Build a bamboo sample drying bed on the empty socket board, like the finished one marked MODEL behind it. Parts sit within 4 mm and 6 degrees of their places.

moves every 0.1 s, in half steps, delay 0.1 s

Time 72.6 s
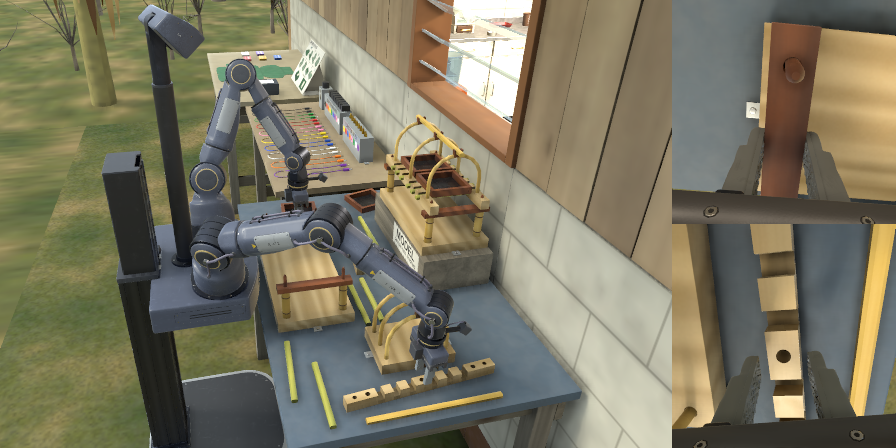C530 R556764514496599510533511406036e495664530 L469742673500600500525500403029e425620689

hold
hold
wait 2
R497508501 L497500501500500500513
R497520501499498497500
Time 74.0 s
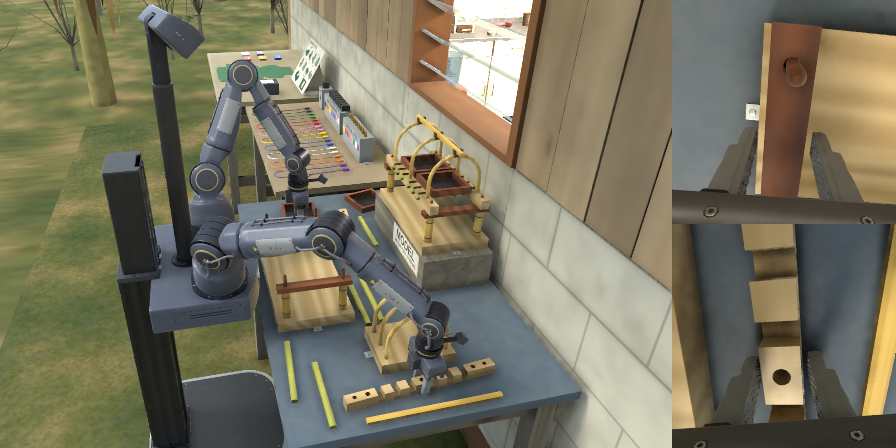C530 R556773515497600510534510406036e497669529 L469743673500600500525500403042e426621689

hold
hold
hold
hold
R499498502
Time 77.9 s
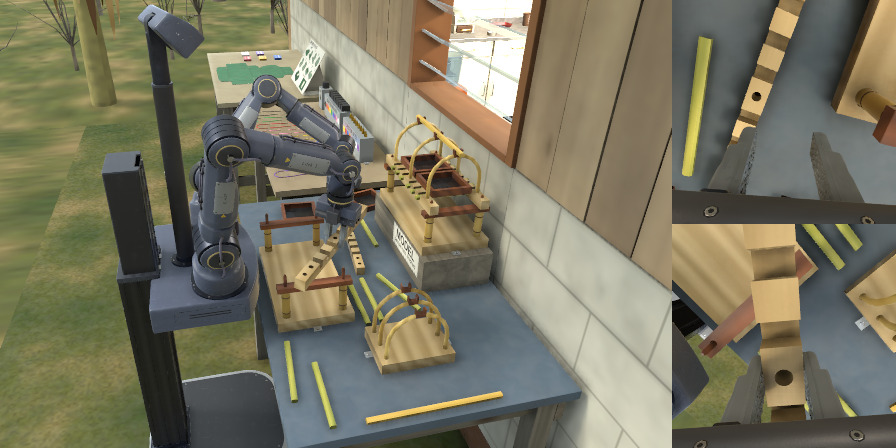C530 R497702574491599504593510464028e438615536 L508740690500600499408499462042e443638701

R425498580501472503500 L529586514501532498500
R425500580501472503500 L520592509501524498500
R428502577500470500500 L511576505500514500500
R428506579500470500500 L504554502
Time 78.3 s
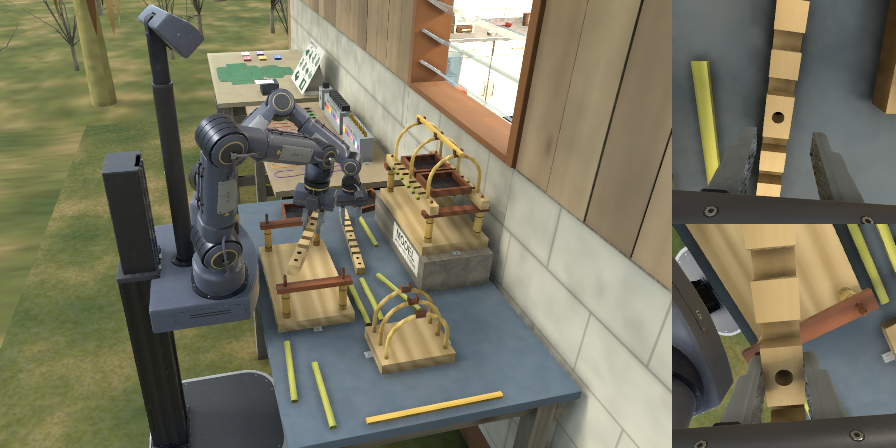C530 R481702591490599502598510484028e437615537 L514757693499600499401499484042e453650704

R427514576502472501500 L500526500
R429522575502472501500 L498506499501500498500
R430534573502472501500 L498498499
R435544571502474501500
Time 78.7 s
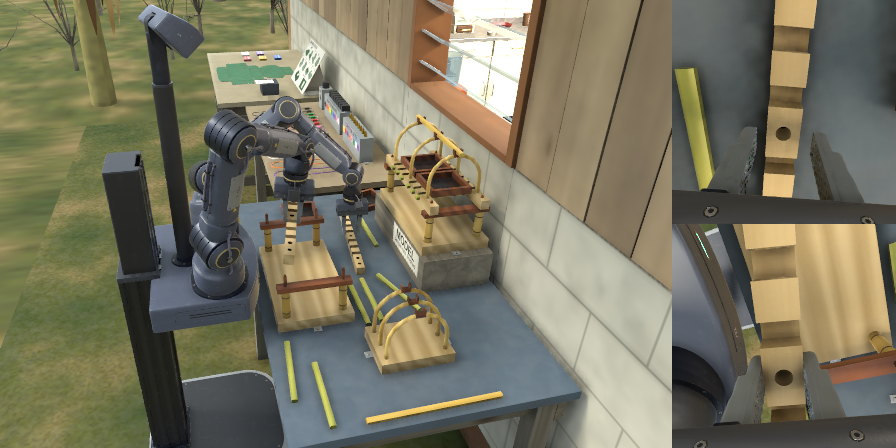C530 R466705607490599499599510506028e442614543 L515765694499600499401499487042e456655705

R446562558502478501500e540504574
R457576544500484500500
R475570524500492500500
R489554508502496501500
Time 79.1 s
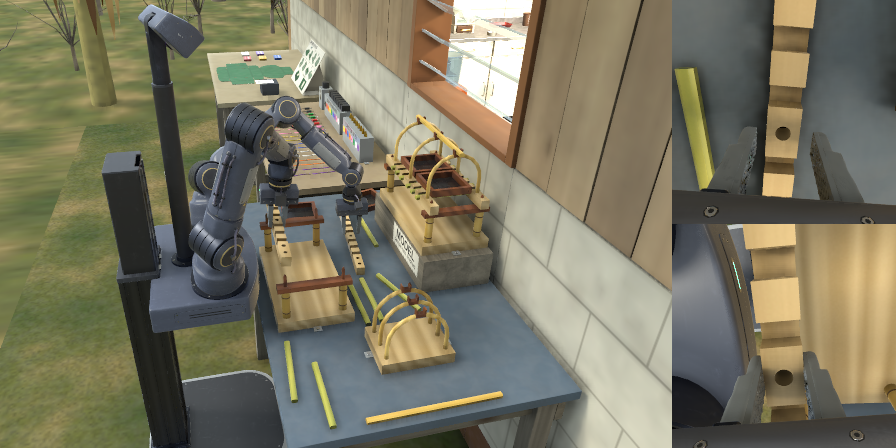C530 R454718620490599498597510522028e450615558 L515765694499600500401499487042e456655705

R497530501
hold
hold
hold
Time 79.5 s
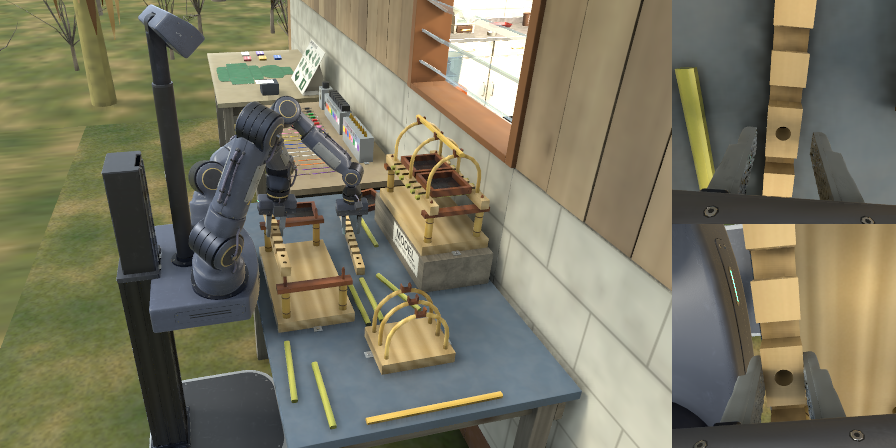C530 R453725622489599498596511524028e454616563 L515765694499600500401499487042e456655705

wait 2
R499498497 L499498497
R500500496
hold
L499498497
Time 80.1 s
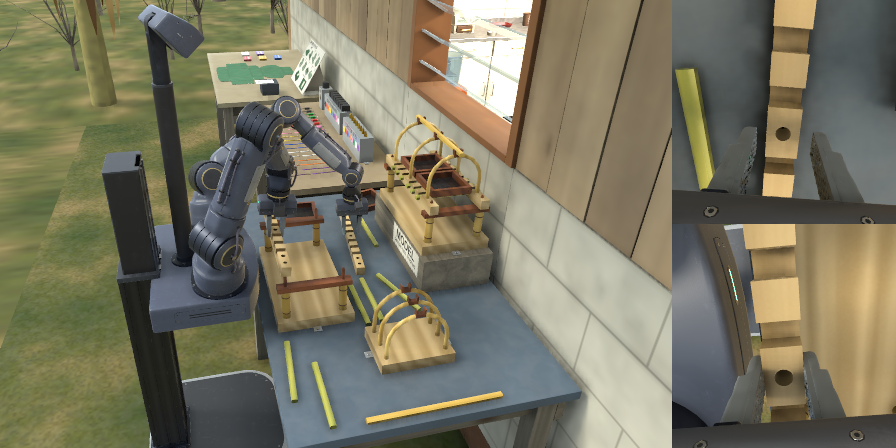C530 R454725621489599498596511524028e454616563 L515765694499600500401499487042e456655705

hold
R498498499
R498498499500500496500
R498500499502500490500
R496500498504500486500
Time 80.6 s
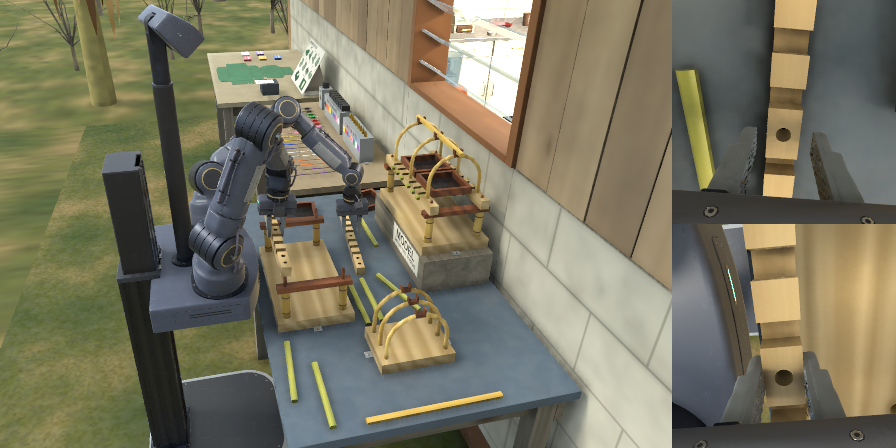C530 R454725621492600498597509524028e454616563 L515765693499600500401499487042e457655705

R496500498504500486500
R496500498502500490500
hold
hold
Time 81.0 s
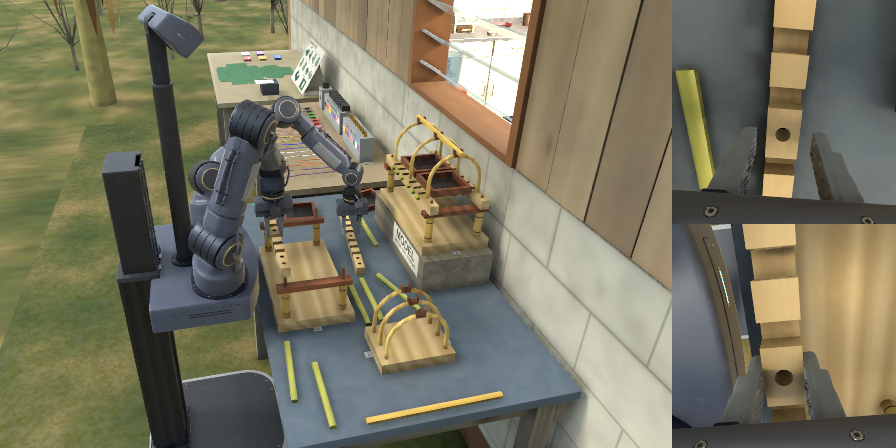C530 R453726621500600500597500524028e450615563 L515765693499600500401499487042e457655705

hold
R498500499
R499504497501500498500
R499508497
R499510497
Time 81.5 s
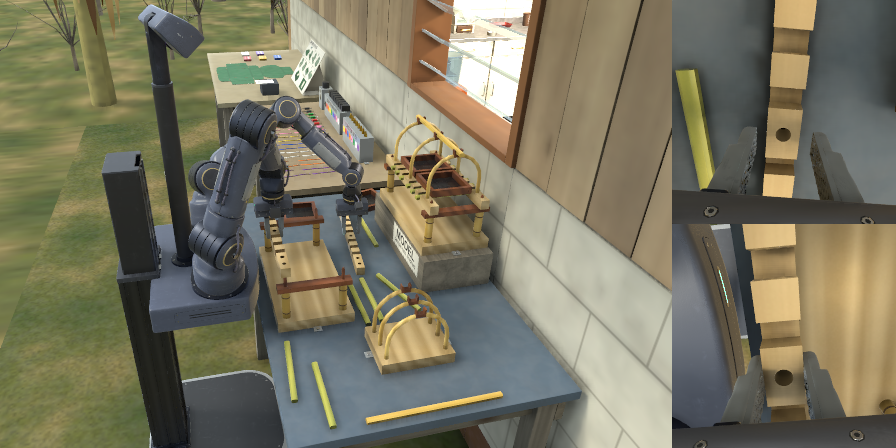C530 R453726621500600501597500524028e450615563 L515765693499600500401499487042e457655705

R499510497
R499510497
R498510499
R498510499
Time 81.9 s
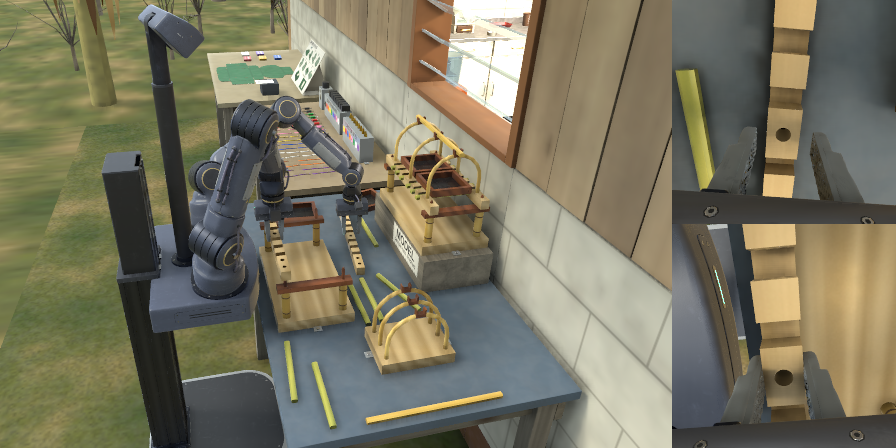C530 R454729621500600501597500524028e451615565 L515765693499600500401499487042e457655705

R498510499
R498510499
R496510498
R497510496
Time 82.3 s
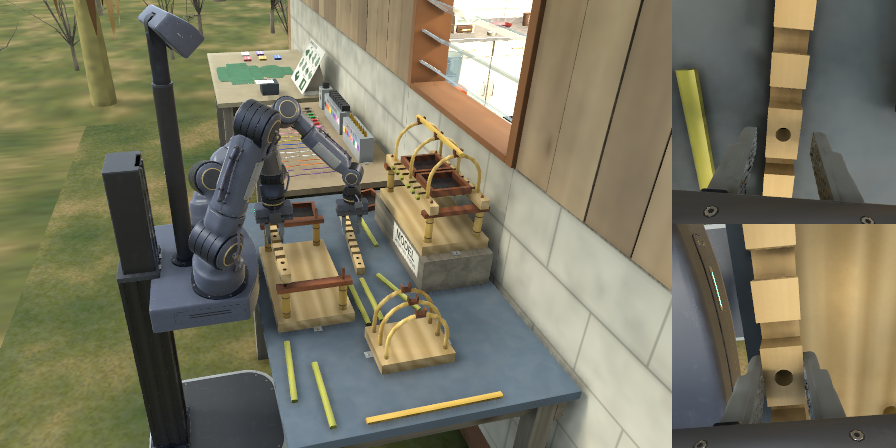C530 R454731621500600501597500524028e452616567 L515765693499600500401499487042e457655705

R499510497
R500510500
R498510499
R499510497
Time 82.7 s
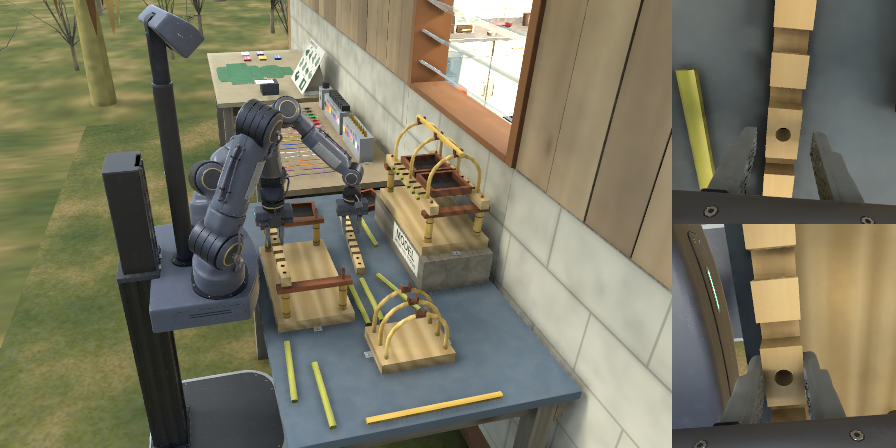C530 R453734621500600501597500524028e453616569 L515765693499600500401499487042e457655705

R499510497
R498510499
R496510498
R496510498
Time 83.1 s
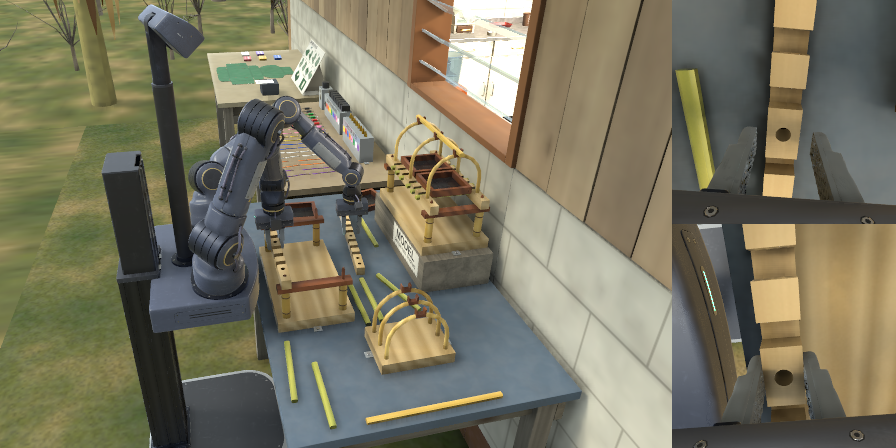C530 R454736621500600501597500524028e454617571 L515765693499600500401499487042e457655705

R498506499
hold
R499502497
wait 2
R499500497500500500512 L498510499
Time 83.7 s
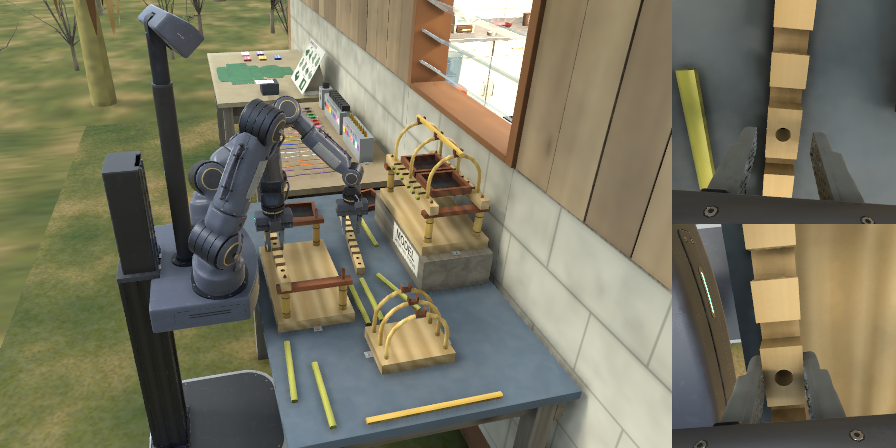C530 R453738621500600501597500524028e455617572 L515765693500600500401499487042e457655705

L500520500501500498500
L500526500
L498528499
L498528499
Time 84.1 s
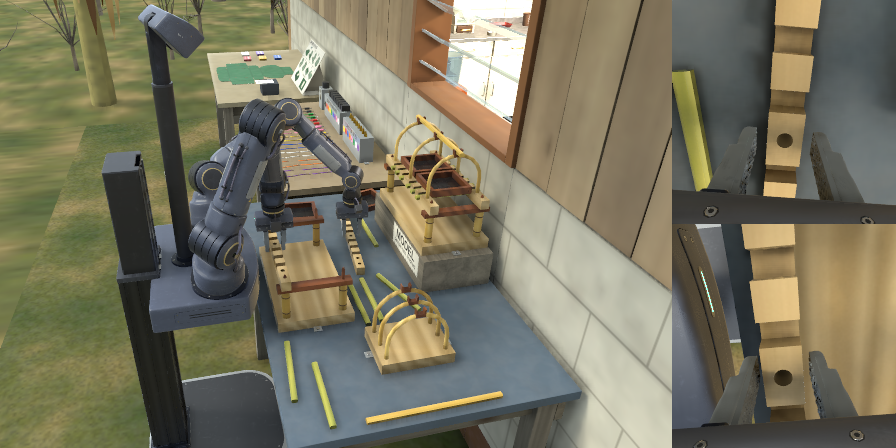C530 R453738621500600501597500524040e455617572 L515769694500600500401500487042e458657705

R498498499 L498522499
L496512498
hold
hold
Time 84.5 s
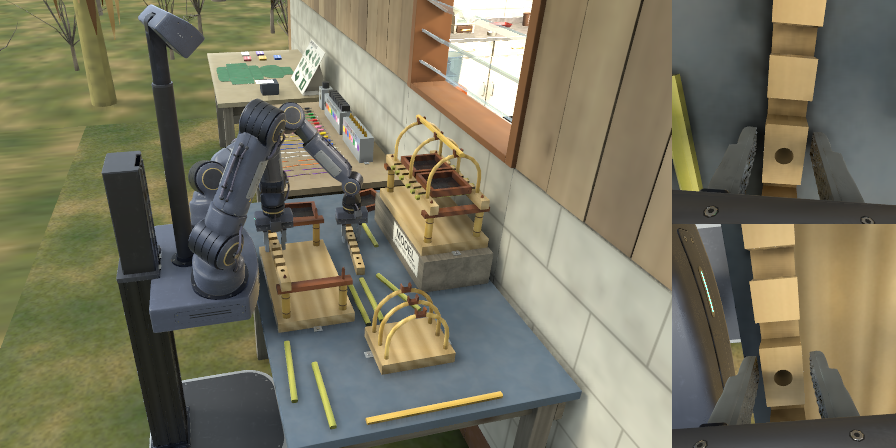C530 R453738621500600501597500524040e455617572 L515774694500600500401500487042e460660705

L499498497500500500460
L499498497500500500460
L499498497500500500460
hold
L498498499500500500462
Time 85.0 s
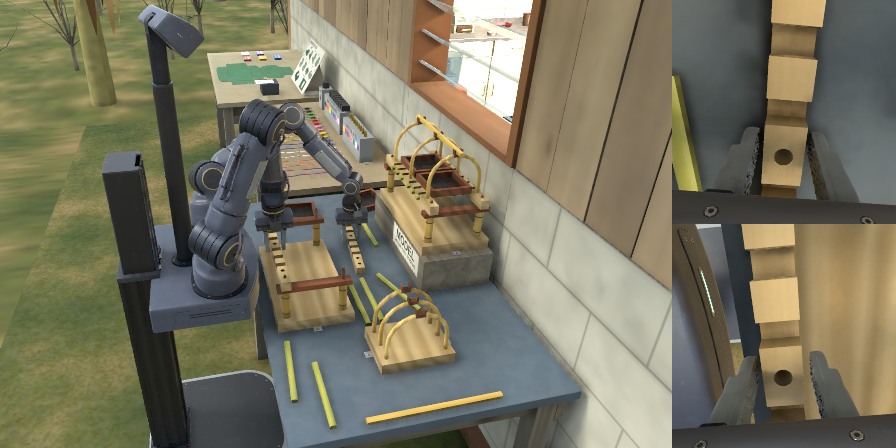C530 R453738621500600501597500524040e455617572 L515774694500600500401500487031e460660705

hold
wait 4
R499478497 L498476499
R500452496 L499452497
R503432479 L498424490
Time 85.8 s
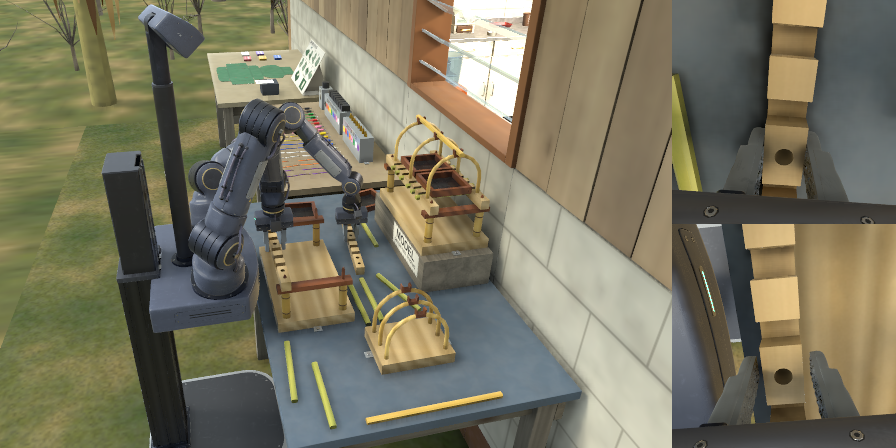C530 R454736621500600500597500524040e454617571 L515772694500600500401500487028e459659705

R511426459500500500486 L493410481
R521440432 L489404468500498500500
R529464414 L486408456
R533482403 L482414445500498500500
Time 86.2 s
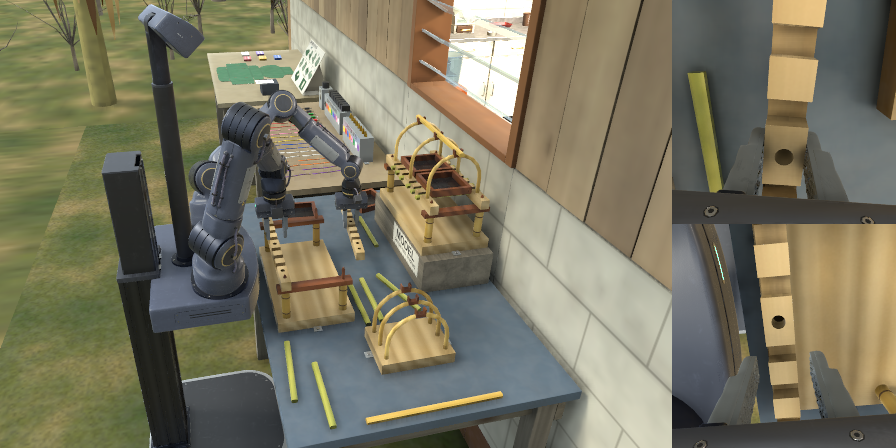C530 R456722613500600501597499524040e446614553 L514755690500600500401500486028e453648703

R534494401498500499500 L479424437500496500500
R533502398 L475430426500496500500e474460475
R533506398 L473436421500496500500
R533510403 L472446418500496500500
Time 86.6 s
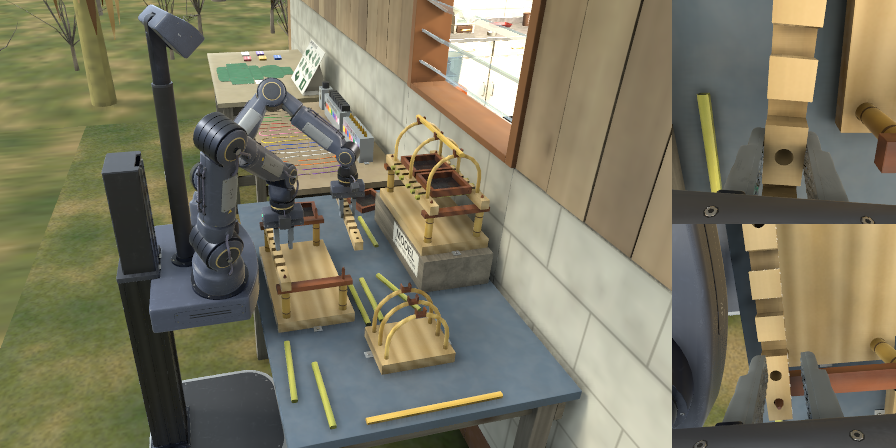C530 R464720592500600501597500524026e434614536 L510738677501600500401501484028e446637697

R535512402 L470452413500496500500
R534516401 L469456410500496500500
R534518401 L469460410500496500500
R535520403 L470462409500496500500
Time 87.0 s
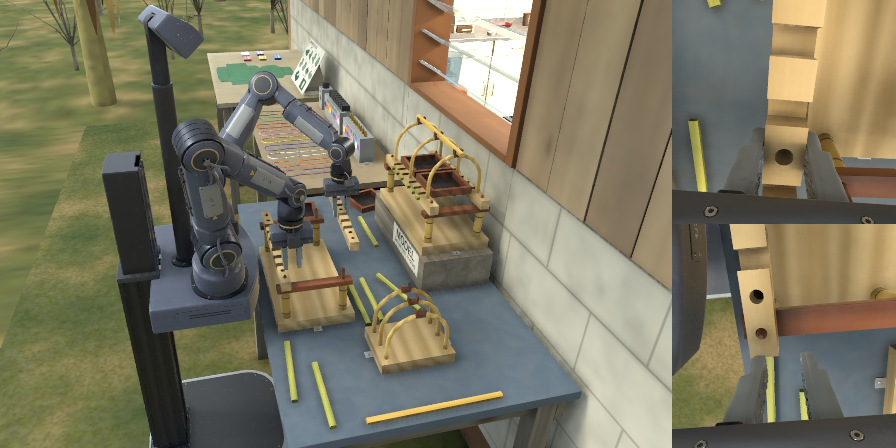C530 R471723572500600501597500524026e425616530 L504728659501600500402501480028e443630690

R535524403 L468468408500496500500
R534530405 L469482410500496500500
R534536405 L470494413498496499500
R532542409 L481516442
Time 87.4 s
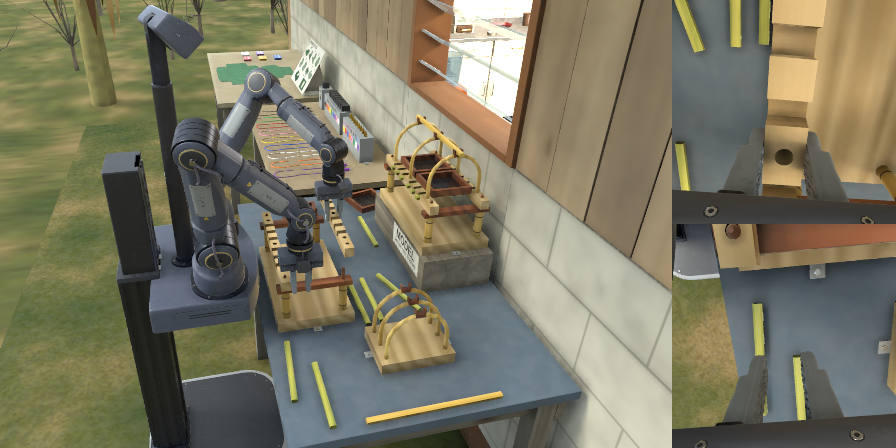C530 R478728551500600501597500524026e425615531 L498722639501600501403501477028e442627682

R532548413 L489528473499498502500
R529556421 L494522493
R526566426
R522576435
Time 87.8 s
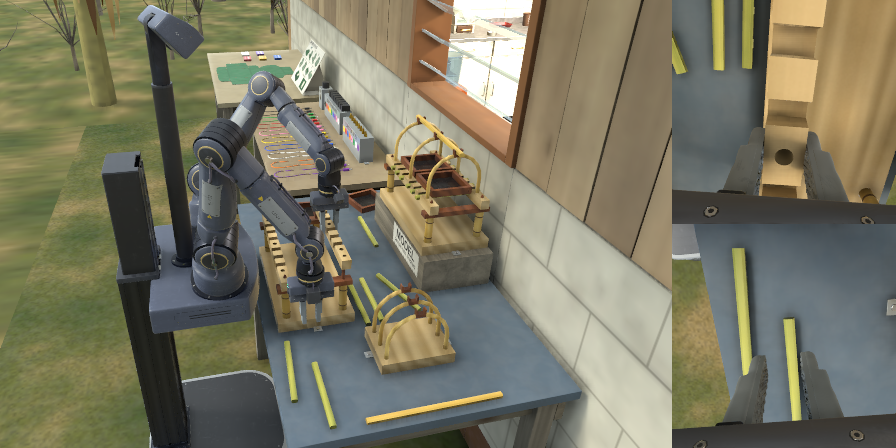C530 R485739533500600501597500524026e439616533 L495726631500600500403500475028e446628677

R518584444
R513590459498500499500
R509592471
R504576486
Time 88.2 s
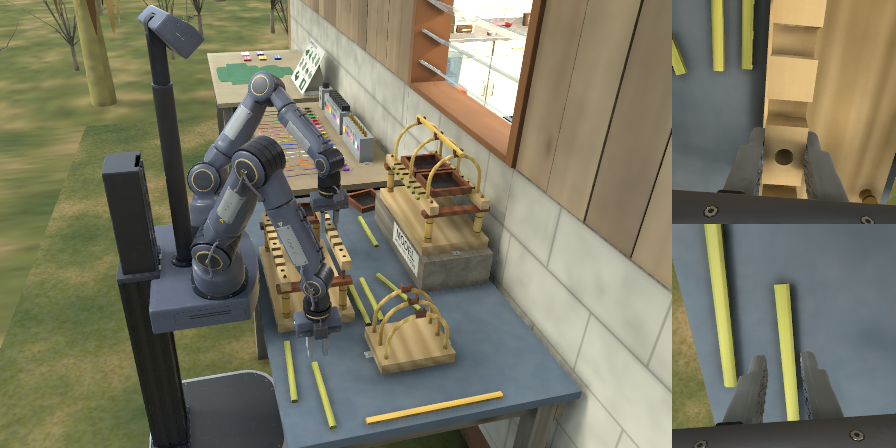C530 R489756521500600501597500524026e460625529 L495726631500600500403500476028e446628677

R500554496
R498526499
hold
hold
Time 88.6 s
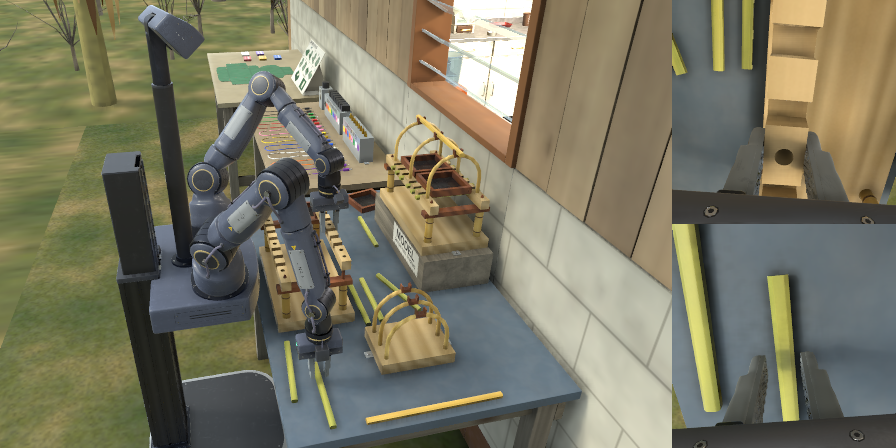C530 R490769518500600500597500524026e470635525 L495726631500600500403500476028e446628677

hold
hold
R498498504
L498498504
R496496503 L497498505
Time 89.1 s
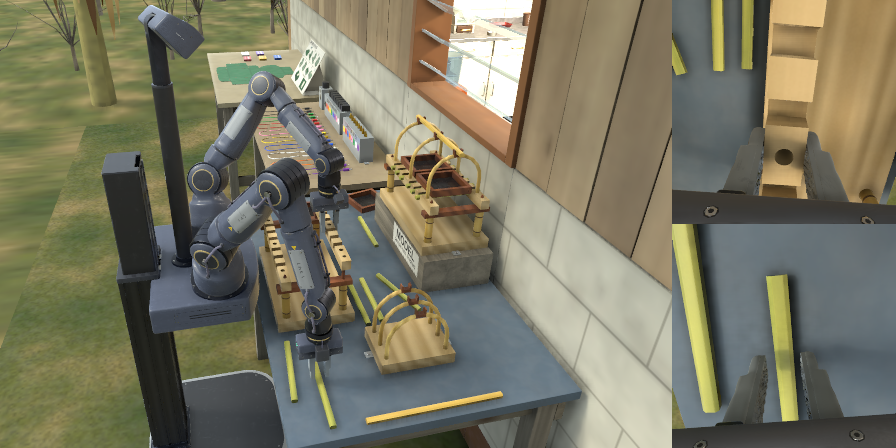C530 R490769519500600500597500524026e470635525 L495726631500600500403500476028e446628677

hold
hold
hold
R499500502 L496502500
L494504499498500499500
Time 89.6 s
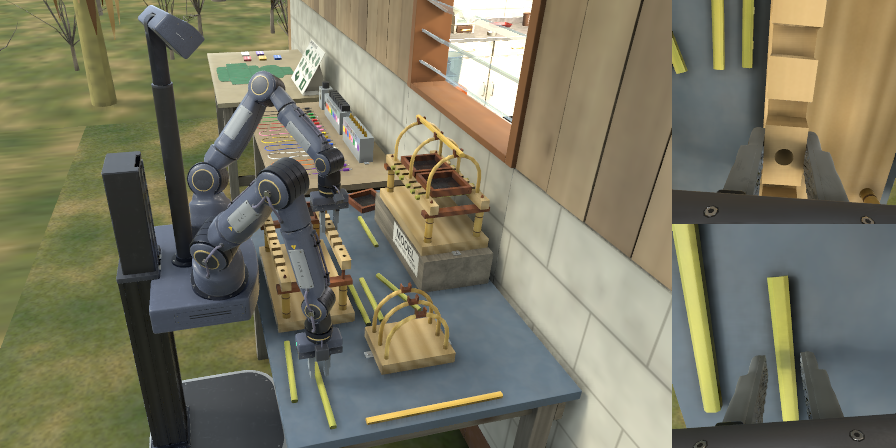C530 R490769519500600500597500524026e470634525 L495726631500600500403500476028e446628678

L496506500
L497508501
L497510501
R497498501 L497508501
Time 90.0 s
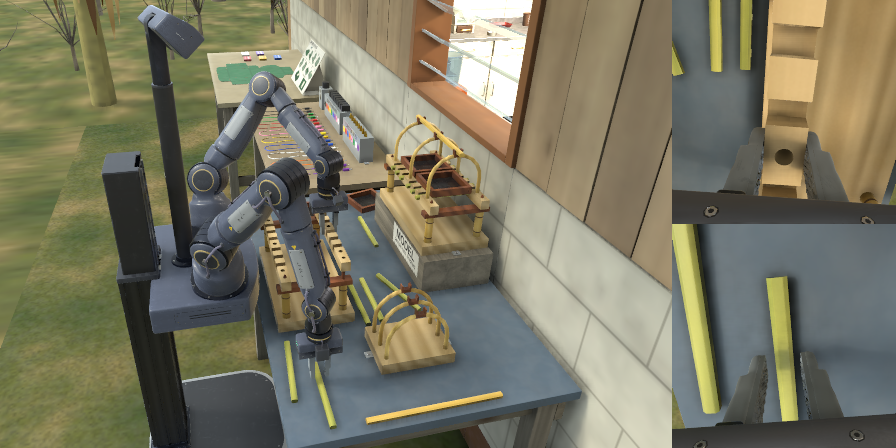C530 R490769519500600500597500524026e470634525 L495728631500600499403500476028e446628678

L497508501
L497508501
L497508501
L497508501
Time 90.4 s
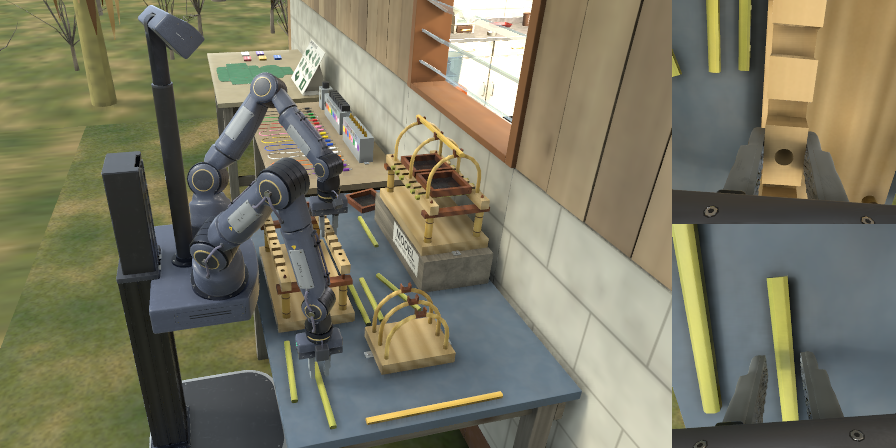C530 R490769519500600500597500524026e470634525 L495730631501600500403500476028e447629677

L497510501
L496510503
L496508503
L499508502
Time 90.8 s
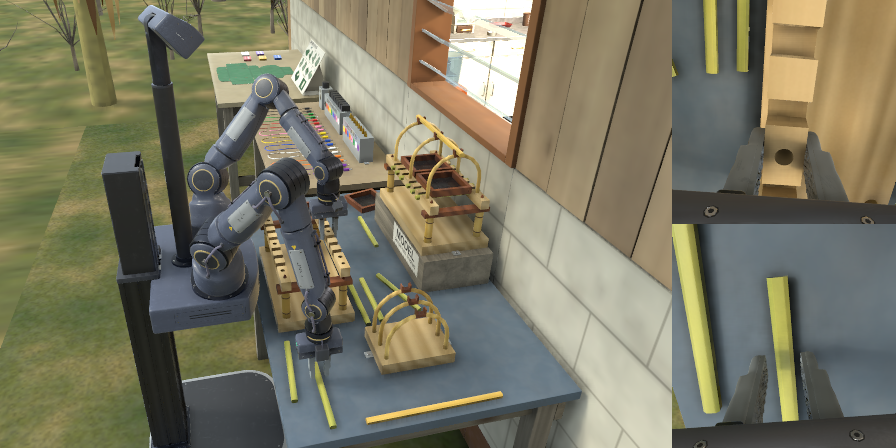C530 R490769519500600500597500524026e470634525 L495733631500600500403500476028e448629677

L499508502
L497508501
L497508501
L497508501
